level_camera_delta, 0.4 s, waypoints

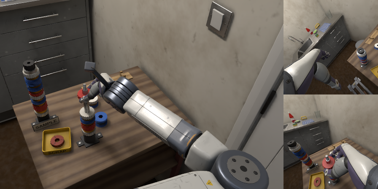R -131 582 614, -67 72 17, 25 0 97, 30, tips 16 15 124, 15 75 125, 6 45 63, -10 43 56, -22 42 50. L -456 410 606, 0 100 0, 25 0 -97, 96, tips 15 12 123, 21 -106 124, 4 -106 125, -13 -107 122, -28 -104 102. Base. Camera 828, 5 68 73, 100 -7 0

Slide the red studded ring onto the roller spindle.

R500564499500500500485t502519497i501483497m500500500r500500500l500500500 L500500500 B500500500
